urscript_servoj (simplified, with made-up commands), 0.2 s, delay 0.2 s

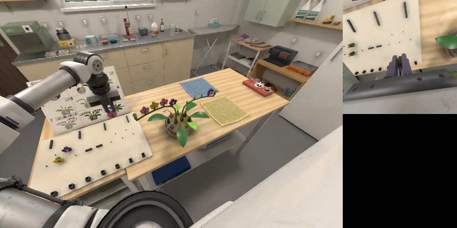R joints -57 105 82 104 74 95 -49, 719 25 205, 0 2 -100, 0 -100 -2, 12. Torso joints 663. Base. Camera 242 -36 607, 62 -31 -72, -45 -89 0
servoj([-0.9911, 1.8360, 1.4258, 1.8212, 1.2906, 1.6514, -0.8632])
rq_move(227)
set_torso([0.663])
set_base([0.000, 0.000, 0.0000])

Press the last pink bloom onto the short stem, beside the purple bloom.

servoj([-0.7679, 1.9287, 1.3746, 1.7867, 1.1827, 1.6940, -1.0788])
rq_move(255)
set_torso([0.662])
set_base([0.000, 0.000, -0.0003])
